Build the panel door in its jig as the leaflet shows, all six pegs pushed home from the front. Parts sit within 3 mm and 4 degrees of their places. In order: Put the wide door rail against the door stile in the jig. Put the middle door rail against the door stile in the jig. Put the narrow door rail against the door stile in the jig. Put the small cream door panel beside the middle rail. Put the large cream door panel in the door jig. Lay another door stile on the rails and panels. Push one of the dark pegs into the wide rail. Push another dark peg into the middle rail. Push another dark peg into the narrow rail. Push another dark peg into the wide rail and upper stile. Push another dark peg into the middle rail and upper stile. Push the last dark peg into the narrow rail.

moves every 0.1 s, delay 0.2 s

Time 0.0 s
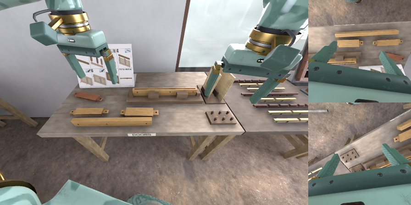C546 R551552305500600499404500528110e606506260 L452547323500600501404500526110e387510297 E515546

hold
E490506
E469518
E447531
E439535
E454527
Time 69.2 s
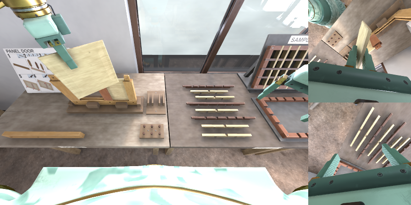C555 R602575296500600500430500572110e635538235 L425550326501600499448501586014e375518279 E500555

L455485522501516500500e499488492
L457491527501516500500e502494499
L460496531501517501500e506500508
L465503534501517501500
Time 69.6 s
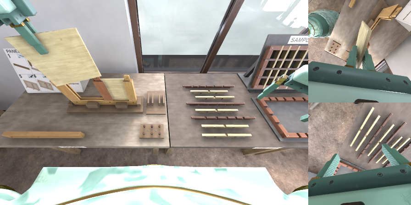C555 R602575296500600500430500572110e635538235 L406543334501600499470501596014e374513276 E500555

L472508535501516500500
L481510530501513500500
L488509522501509501500
L495505511501505501500
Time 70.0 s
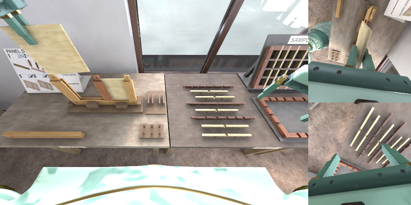C555 R602575296500600500430500572110e635538235 L391545349501600499495501600014e379517284 E500555

hold
hold
hold
L500506496501500497500
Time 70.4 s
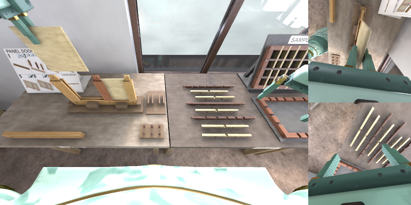C555 R602575296500600500430500572110e635538235 L389547353500600500501500600014e381518286 E500555

L501512493501499495500
L500513495
L500513498500500498500
L501513500
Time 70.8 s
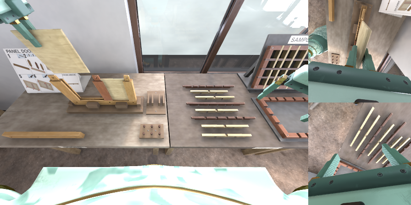C555 R602575296500600500430500572110e635538235 L389552352504600501500499600014e378521284 E500555

L501512500
L500511499
L499509499
L499507499500500500500
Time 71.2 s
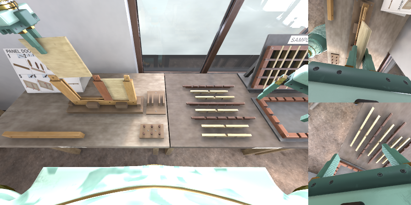C555 R602575296500600500430500572110e635538235 L389557352504600501500499600014e376525283 E500555

L499505499
L500504499500500501500
L501503500500500502500
L502502500500500503500
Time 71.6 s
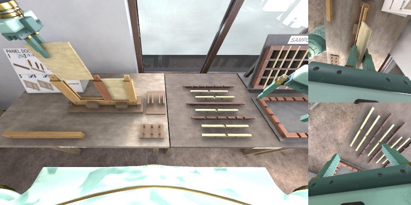C555 R602575296500600500430500572110e635538235 L389560351504600501500499600014e376526283 E500555

L503502499500500503500
hold
hold
hold
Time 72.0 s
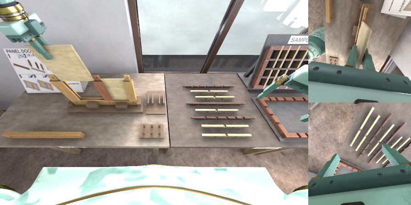C555 R602575296500600500430500572110e635538235 L390562351500600501501499600014e376527283 E500555

hold
L501508500
L502519500
L501526499
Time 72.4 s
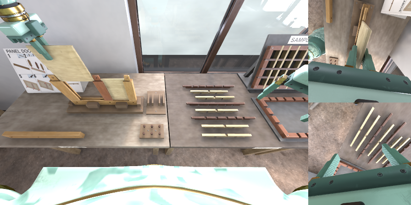C555 R602575296500600500430500572110e635538235 L390562352500600501500499600014e376527283 E500555

L500530499
L500532499
L500532500
L500532500
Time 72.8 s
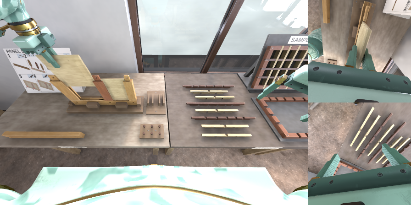C555 R602575296500600500430500572110e635538235 L390575352500600501500499600014e374534282 E500555

L500532499
L500532499
L500531499
L500526499
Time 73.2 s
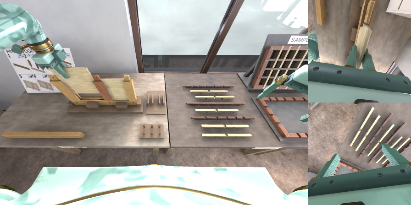C555 R602575296500600500430500572110e635538235 L390590352500600501501499600014e374541281 E500555

L500519500
L501514500
L501511499
L500505499
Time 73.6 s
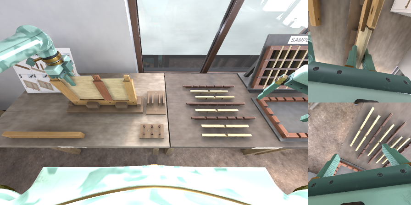C555 R602575296500600500430500572110e635538235 L390601352499600501501499600015e374545281 E500555

hold
hold
L500501500500500500521
hold
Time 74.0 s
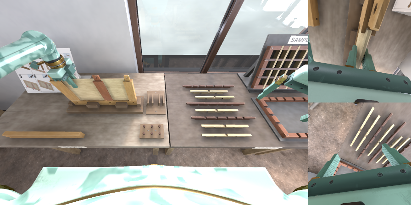C555 R602575296500600500430500572110e635538235 L390603352499600501501499600014e374546281 E500555

hold
hold
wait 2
L500500499
hold
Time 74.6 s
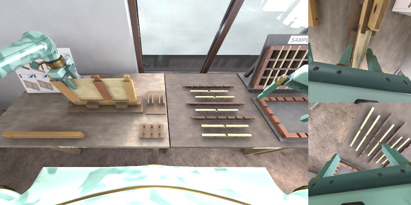C555 R602575296500600500430500572110e635538235 L390603352499600501501499600036e374546281 E500555

hold
hold
L500486500
L500472499
L498461495
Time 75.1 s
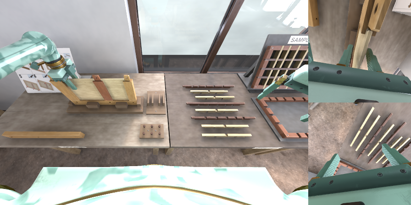C555 R602575296500600500430500572110e635538235 L390603352499600501501499600036e374545281 E500555

L495457488
L489466474
L482479461499500500504
L476494455
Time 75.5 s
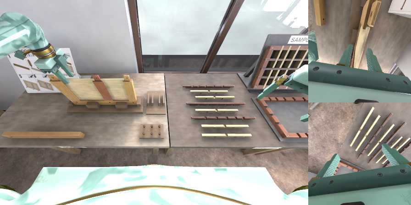C555 R602575296500600500430500572110e635538235 L389586348500600502501498600036e369538276 E500555

L474506455499500499503
L473515458
L472521461
L472526464
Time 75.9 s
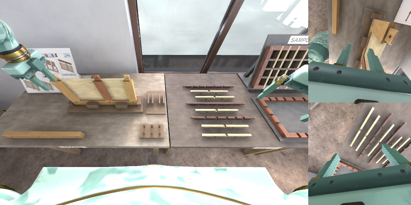C555 R602575296500600500430500572110e635538235 L379585329500600501501499600043e361538256 E500555

L473529466500500500505
L473531468
L472533471
L473536473499500500500
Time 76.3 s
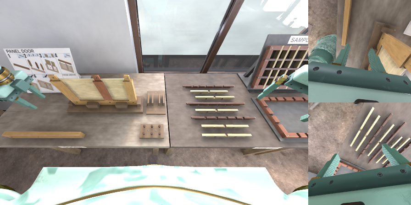C555 R602575296500600500430500572110e635538235 L365599312500600501501499600048e358537240 E500555

L473537475499500500504
L473538478
L473539482
L474540487
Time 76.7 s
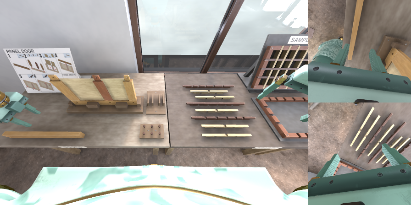C555 R602575296500600500430500572110e635538235 L354614302501600500501500600052e357537233 E500555

L476539492
L481531499
L487521505
L494511504
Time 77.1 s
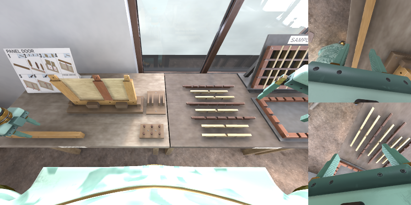C555 R602575296500600500430500572110e635538235 L343631297501600500501500600052e358540238 E500555

hold
hold
hold
hold
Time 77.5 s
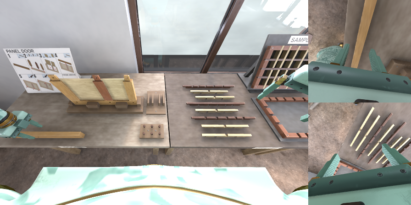C555 R602575296500600500430500572110e635538235 L340635298500600500501500600052e358541240 E500555

hold
hold
L501500501
hold
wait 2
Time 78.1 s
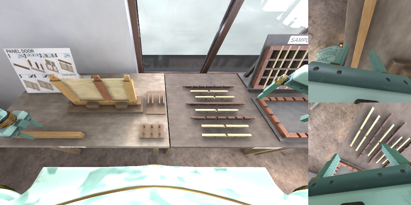C555 R602575296500600500430500572110e635538235 L341635299500600500501500600052e358541241 E500555

L500510499
L501521498
L501525499
L501524499501499501500
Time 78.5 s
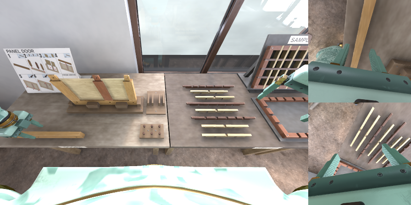C555 R602575296500600500430500572110e635538236 L341639299500600500501500600052e358543243 E500555

L500517499
L500510499500500500460
L500505500500500500460
L500502500500500500460
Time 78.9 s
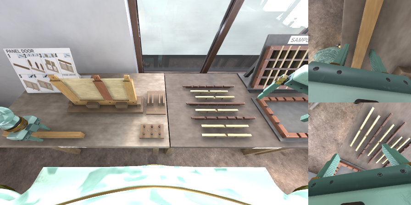C555 R602575296500600500430500572110e635538235 L341648298499600501500499600052e359546246 E500555

L500501499500500500479
hold
hold
hold
hold
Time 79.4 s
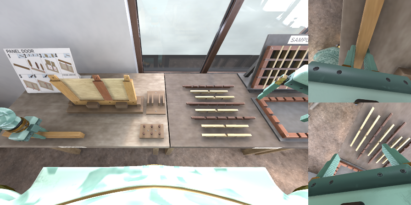C555 R602575296500600500430500572110e635538235 L341648298500600501500499600022e359547246 E500555

L500487500
L500472500500499500500
L502459502500494499500
L505452503500488498500
L507450505499484497500
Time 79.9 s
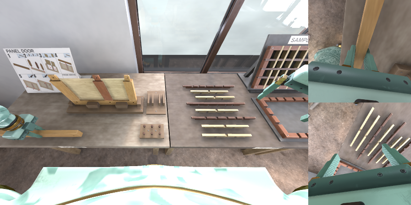C555 R602575296500600500430500572110e635538235 L341638299500600501496499600022e358542241 E500555

L508451506499482497500
L509453507499482497500
L510454507499482497500
L511455507499482497500
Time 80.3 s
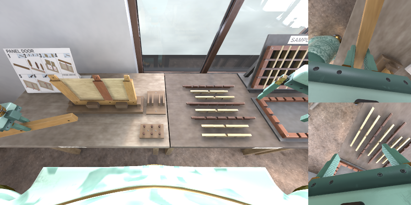C555 R602575296500600500430500572110e635538235 L345617301504600500470501595022e358537235 E500555

L513457508498483497500
L513459509498483497500
L514461510498482497500
L515462511498482498500
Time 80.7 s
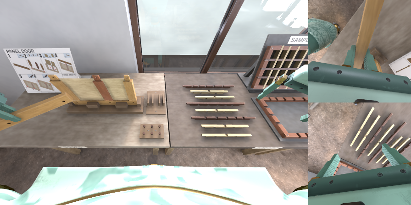C555 R602575296500600500430500572110e635538235 L350598304508600500445505584022e358535234 E500555

L516464511498482498500
L517466511497482498500
L517467512497482498500
L518469513498483498500
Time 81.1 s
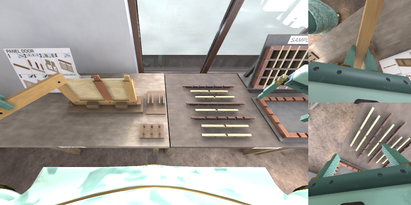C555 R602575296500600500430500572110e635538235 L357583309510599499424509564022e358535238 E500555

L518471513498483498500
L519473513497483499500
L519475513497482499500
L519477513497482499500
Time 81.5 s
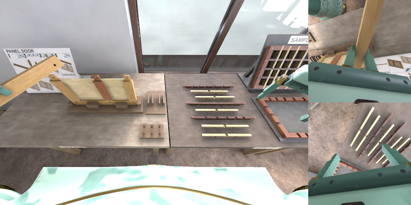C555 R602575296500600500430500572110e635538235 L366569315513599498408513538022e359536247 E500555

L520478513497482500500e504494521
L520480514497482500500e505491520
Re500500500 L520482514497483500500e506488518
Re500502500 L521484513497483500500e506486517
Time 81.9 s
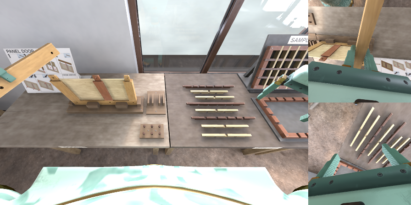C555 R602576296500600500430500572110e635538235 L373561321514599497402514513022e361535256 E500555

Re500502500 L521485513497482501500e507485515
L520488514497482501500e508485515
L520490514497483501500
L519491513498483501500
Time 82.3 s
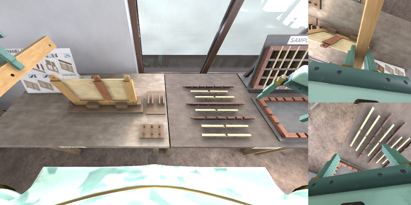C555 R602576296500600500430500572110e635539236 L382555327514599496402513485022e364528264 E500555

L519493513498483501500
L519495513498483501500
L520497514498482502500
L520499513498482502500
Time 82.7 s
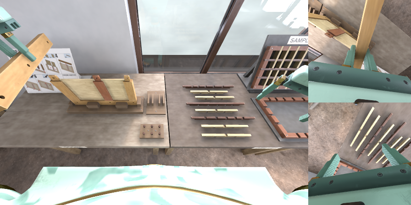C555 R602576296500600500430500572110e635539236 L391553333513599495410510458022e368524270 E500555

L518501513498483502500
L517502512498483502500
L517504511498483502500
L517506511499483503500
